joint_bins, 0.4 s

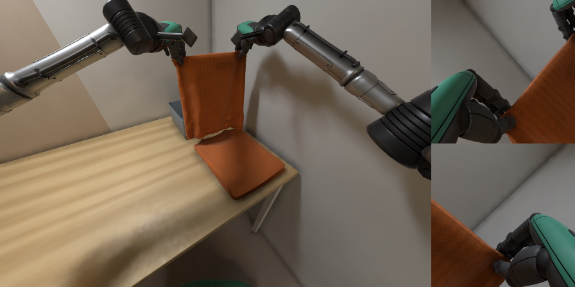R joints 96 25 -65 65 45 -41 23, 777 -90 397, 64 8 -76, 71 33 63, 2, tips 14 37 124, 22 54 127, 3 53 129, -13 49 122, -27 49 109. L joints 98 42 -70 98 34 -58 53, 675 111 400, 64 -6 -77, -75 16 -64, 1, tips 17 -36 124, 21 -54 127, 5 -52 127, -12 -47 122, -27 -49 110. Torso joints 243. Base. Head 0 34. Camera 144 0 502, 75 0 -67, 0 -100 0

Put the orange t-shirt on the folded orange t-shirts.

132 112 127 97 134 139 113 0 128 128 128 128 128 128 128 128 128 128 128 128 128 128 128 131 123 122 120 125 132 129 1 128 128 128 128 129 128 128 128 128 128 128 128 128 128 128 128 128 128 128 128 128
